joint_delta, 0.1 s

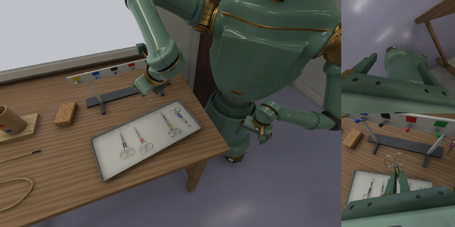R joints 142 30 -130 101 -118 123 111, 518 -289 927, -12 -56 -82, -99 16 4, 10. L joints 19 33 -54 133 70 -133 113, 284 139 616, 0 0 -100, 0 -100 0, 110. Torso joints 174. Camera 819 6 1299, -53 -33 -78, -51 86 -2

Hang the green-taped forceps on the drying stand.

R528456467576511564489490
